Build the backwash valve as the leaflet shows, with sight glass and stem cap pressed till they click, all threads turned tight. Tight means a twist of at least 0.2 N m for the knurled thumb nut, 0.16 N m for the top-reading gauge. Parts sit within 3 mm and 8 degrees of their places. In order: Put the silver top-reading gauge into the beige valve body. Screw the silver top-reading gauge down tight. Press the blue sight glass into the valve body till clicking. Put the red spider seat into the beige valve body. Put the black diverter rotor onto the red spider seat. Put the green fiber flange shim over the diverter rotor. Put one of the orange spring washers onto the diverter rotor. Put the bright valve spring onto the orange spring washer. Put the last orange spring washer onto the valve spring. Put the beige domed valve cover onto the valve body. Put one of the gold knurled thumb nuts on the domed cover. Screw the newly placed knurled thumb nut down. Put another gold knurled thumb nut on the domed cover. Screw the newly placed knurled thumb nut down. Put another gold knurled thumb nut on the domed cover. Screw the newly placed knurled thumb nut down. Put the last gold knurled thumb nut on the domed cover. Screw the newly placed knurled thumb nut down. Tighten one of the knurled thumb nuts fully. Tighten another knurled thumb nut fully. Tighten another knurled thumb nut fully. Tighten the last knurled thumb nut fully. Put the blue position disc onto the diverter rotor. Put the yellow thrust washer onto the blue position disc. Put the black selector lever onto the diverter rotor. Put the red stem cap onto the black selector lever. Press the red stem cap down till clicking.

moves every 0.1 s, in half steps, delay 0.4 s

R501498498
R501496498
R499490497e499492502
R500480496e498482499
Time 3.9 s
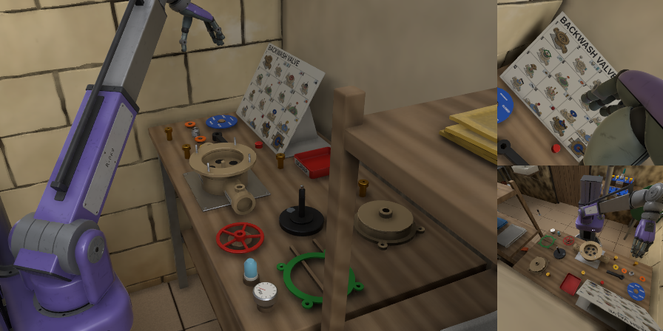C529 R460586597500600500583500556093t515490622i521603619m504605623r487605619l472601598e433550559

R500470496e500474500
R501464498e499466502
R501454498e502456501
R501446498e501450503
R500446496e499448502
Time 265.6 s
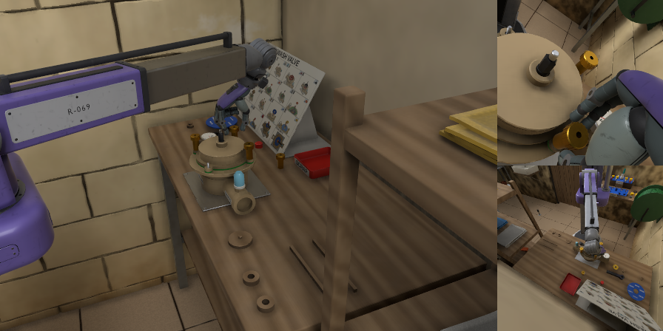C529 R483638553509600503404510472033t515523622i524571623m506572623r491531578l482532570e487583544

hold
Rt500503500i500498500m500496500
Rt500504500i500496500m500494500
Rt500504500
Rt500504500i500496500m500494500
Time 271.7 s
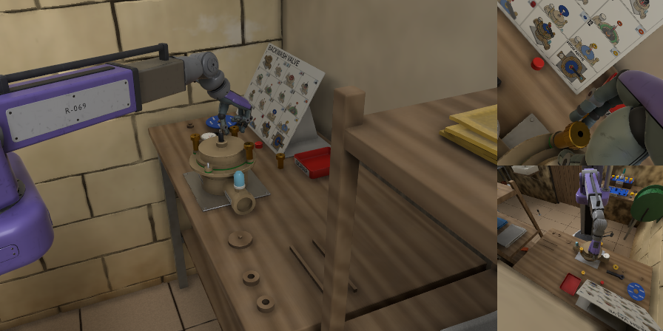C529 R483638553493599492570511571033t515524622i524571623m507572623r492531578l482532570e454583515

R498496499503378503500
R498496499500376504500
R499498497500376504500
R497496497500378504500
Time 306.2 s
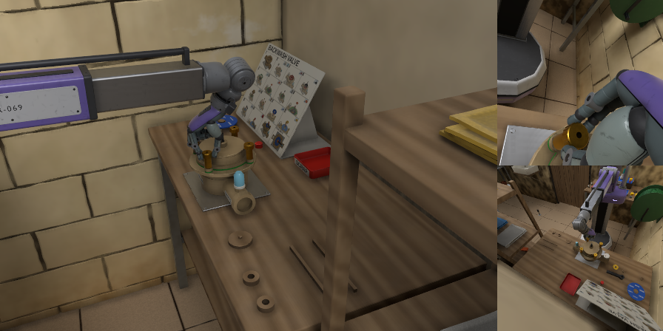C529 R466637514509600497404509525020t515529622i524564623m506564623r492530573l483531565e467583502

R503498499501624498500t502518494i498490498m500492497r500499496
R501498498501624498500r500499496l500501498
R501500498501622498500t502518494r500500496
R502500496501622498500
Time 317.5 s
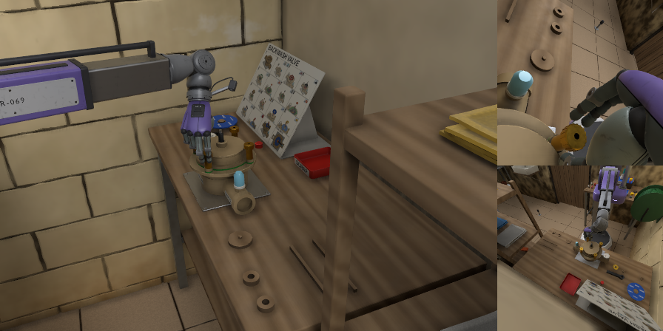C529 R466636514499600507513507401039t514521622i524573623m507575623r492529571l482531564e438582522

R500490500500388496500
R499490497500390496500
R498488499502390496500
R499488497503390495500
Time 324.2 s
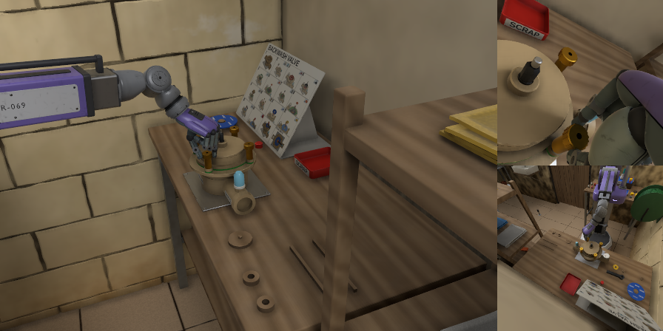C529 R467637514500600500599500485005t507528621i518566623m507532572r492528566l483531557e418584501

R498500499500438500500t504491500i498510500m500502509r500500504l500500504
R498500499500416500500t505494501i498510500m500502510r500502508l499500509
R499498497502408501500t504498501i498505500m500503509r500502507l499500505
R501496498503408499500t503500501i499500500m500503506l500501508
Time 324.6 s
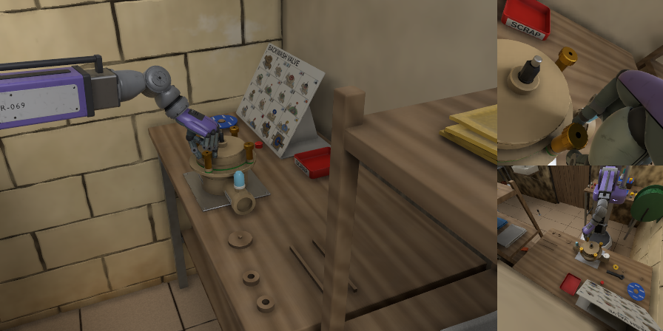C529 R466637514499600500600501492009t508526621i518568623m507532572r492528566l483531557e418584499

R501496498503410499500t502501500i499498500m500502504r499502504l500501506
R501498498503434499500i500498500m500501503l500501506
Rm500501502l500501502
R500498500i500499500r500500501l500501502
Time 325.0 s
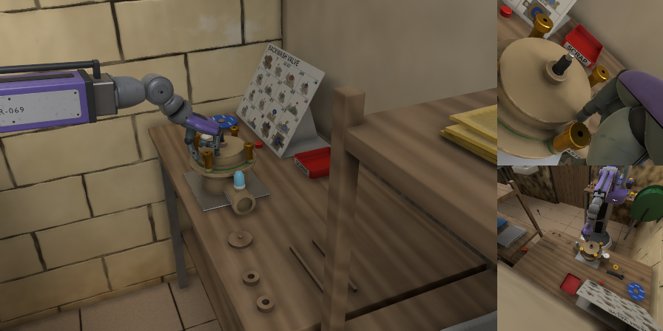C529 R466638514499600499586501550020t513520622i515576623m507535583r492530574l482531565e422584486

hold
hold
Rl500500501
hold
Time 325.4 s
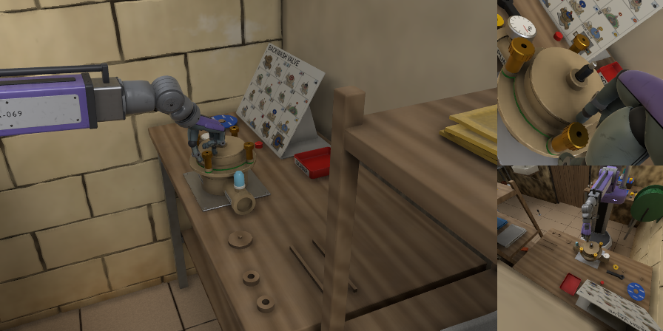C529 R466637514500600500568500573019t514521622i515574623m507536587r491532578l482532570e427584482

R498500499
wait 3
Rt501502500i500496500
Rt501505500i500492499
Rt500509500i500490499
R501500498t500511500i501490499
Rt500506500i501496500r500500499
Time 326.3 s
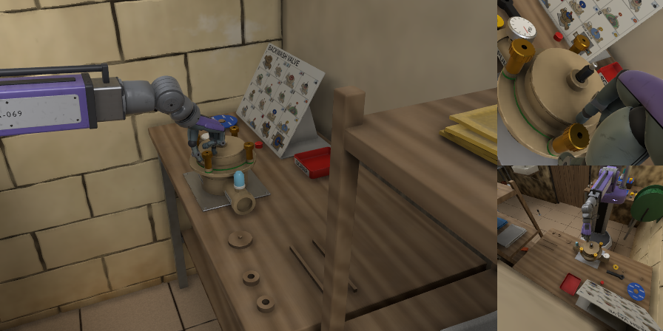C529 R466638514500600500569500573019t514521622i515574623m507536587r491531579l482532571e427585482

Rt502513495i502488497m500499498r500499497l501500498
Rt504529486i505471489m500498496r500499496l501499496
Rt506539477i508460480m500498496r500499496l502499496
R499498497500508500500t505538479m500498496r500499496l502499496
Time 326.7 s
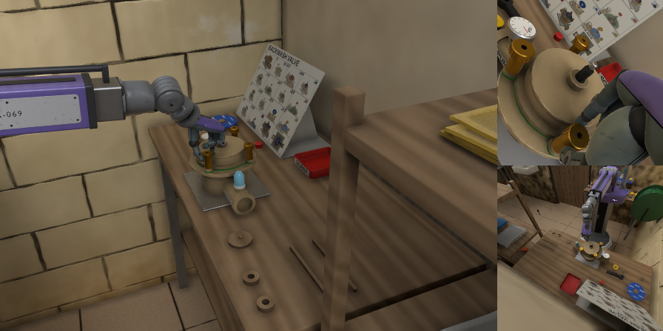C529 R466638514500600500569500573008t515528622i515566623m507536587r491531579l482532571e427585482

R499498497500530500500t505539478i508459480m500498496r500499496l502500496
R502498496500552500500m500498496r500499496l501499496
R503498495500562500500m500499496r500499496l501499496
R503498493500564500500t509539478m500499496r500499496l500499496
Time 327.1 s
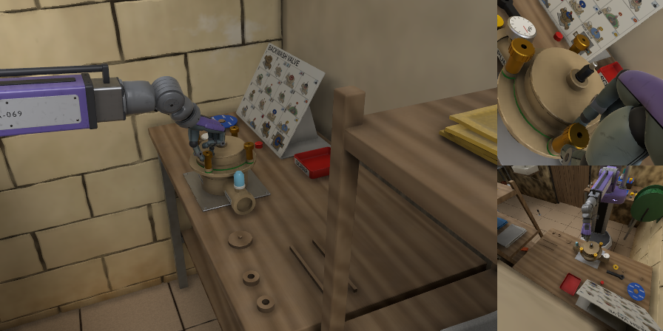C529 R466638514500600500569500573004t516530621i516564622m507535583r491531575l483531566e427585482

R502498490498562499500t512538478m500499496r500499496
R502498490498554499500m500499496r500499496l500500498
R502498490498534499500t516538477m500499496r500499496l500501498
hold
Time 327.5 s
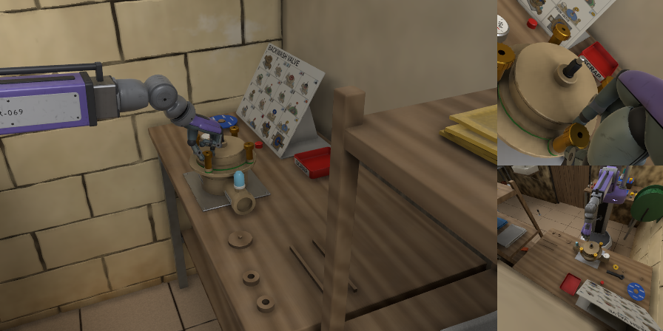C529 R466638514499600500589500545003t509531621i517564622m507533578r492529571l484530561e421585488

Rt519539477m500500497r500500496
Rt516535481i505464483l501500499
Rt514532484i505466485l501500500
Rt506514495i501485496m500500501r500500499l500500501
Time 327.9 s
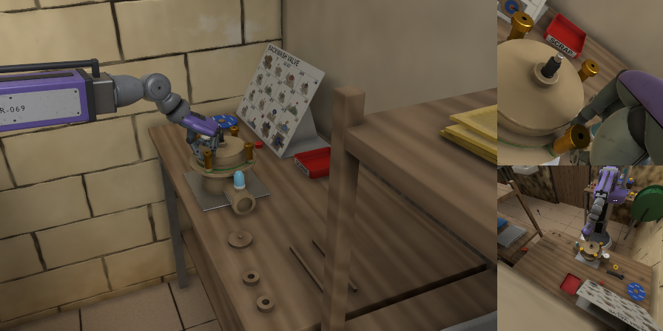C529 R467638514500600500599500516001t507531620i518563622m507531573r492528567l483531558e418585492

R499498497500500500500t499500500i501500500r500500501l500500501
Ri501500500
Rt500500499i500501500
R498498499500498500500t501500500
R498498499500496500500t501498500i500501500
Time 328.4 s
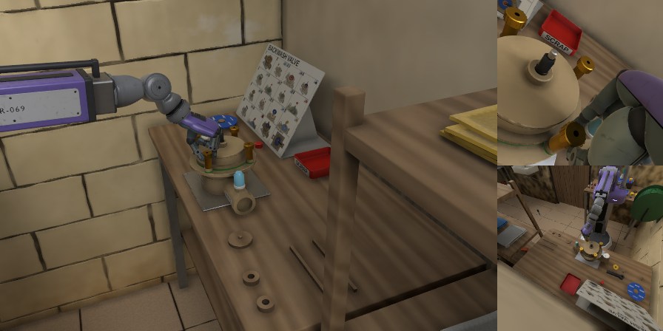C529 R467638513500600500599500516002t509531621i517564623m507532572r492528565l483531557e418585492

R498498499500472500500t502493500i499506500m500501503r500500503l500500502
R500500500499442502500t504490500i498511500m500502508r500502505l500499505
R502498501500422500500t504493501i498511500m500502509r500501505l499500508
R501498503502414501500t504497501i499505500m500503509r499502508l499501507
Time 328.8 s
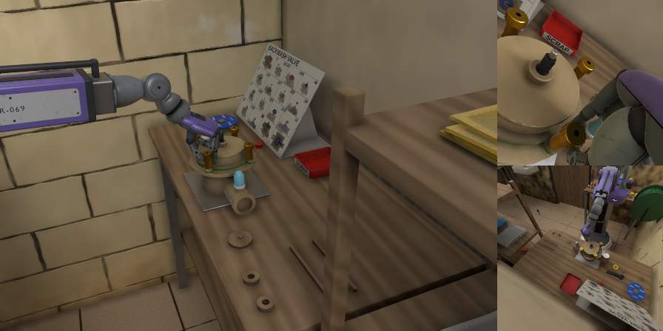C529 R467638513500600500598500518005t509529621i517567623m507531572r492528566l483531557e418585492

R499498502502412501500i499500500m499503507r500500505l500501505
R497498501502414501500i500498500r500501503
R498496499503438499500i500497500r500502503l500501505
hold
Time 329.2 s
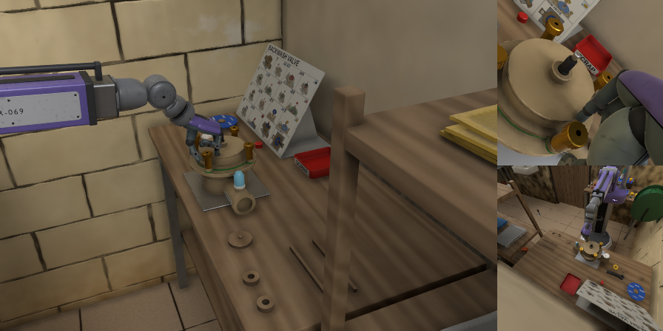C529 R466638514500600499579501561020t513521621i516578623m507534582r492529573l482531564e424584484

R498498499502494501500l500501502
Rm500500501l500501502
R501500498
Rt500502500i499498500
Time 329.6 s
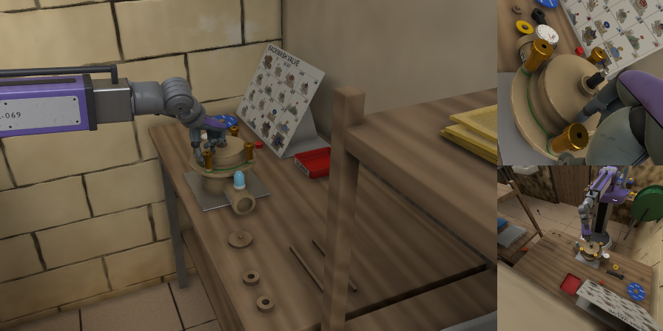C529 R466637514501600500547500588020t514521622i516575623m506536586r492531578l482532569e433584479

Rt500505500i499495500
Rt501509501i500492500
Rt501511500i501490499
Rt500510500i500494499
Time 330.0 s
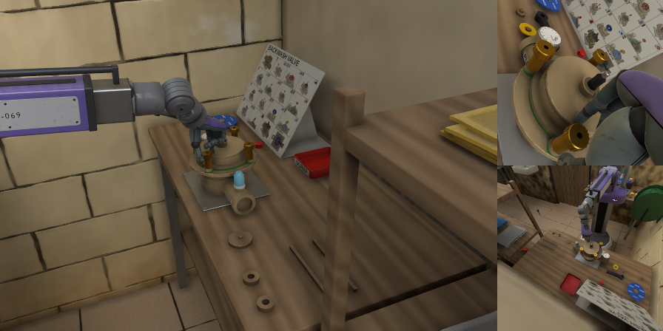C529 R466638514500600500547500588019t514521622i515574623m506536587r491532579l482532570e433585479

Rt500500499i500501500
Rt502514495i502487498m500500498r500499498l500500499
Rt504530486i505469490m501498496r500499496l501499497
Rt506542476i508456479m501498496l501499496
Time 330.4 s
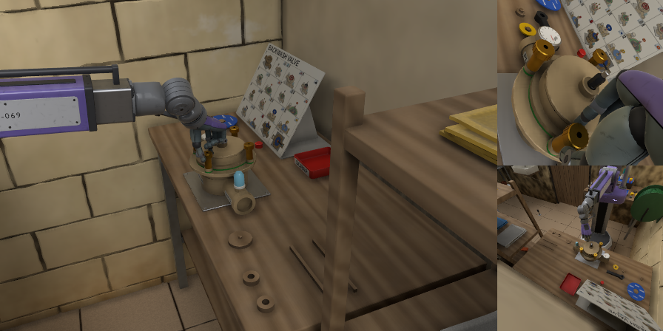C529 R466638514500600500547500588008t515528623i515567623m506536587r491532579l482532570e433585479

Rm500498496r500499496l502499496
R498498499500508500500t507543475i507457478m500498496r500499496l502499496
R501498498500532500500m500498496r500499496l501500496
R502498496500552500500m500499496r500499496l501499496
R503498495500562500500m500499496r500499496l501499496
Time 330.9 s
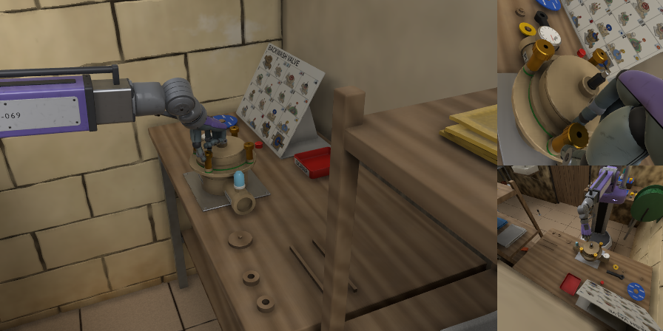C529 R466638514500600500547500588005t515530622i517564623m507534583r492531576l483531567e433585479

R505498494498562499500m500499496r500499496l500500496
R506498492498564499500t512542475m500499496r500499496
R503498493498554499500t513542475m500499496r500499496
R501498494499532497500m500500497r500500496l500501498
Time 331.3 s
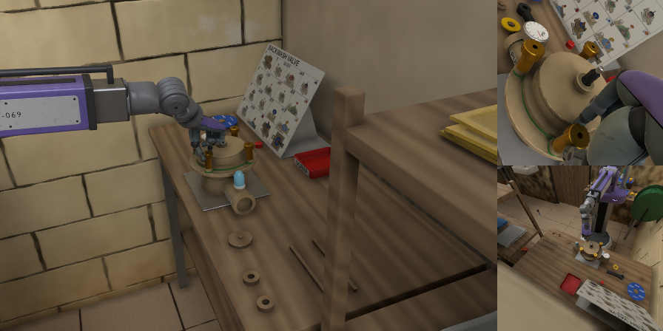C529 R466638514499600500567500574003t511530622i517564623m507532578r492530571l484531562e426585482

hold
R502498492t517542474m500501498r500500497
hold
Rt516537480i505462483r500500498
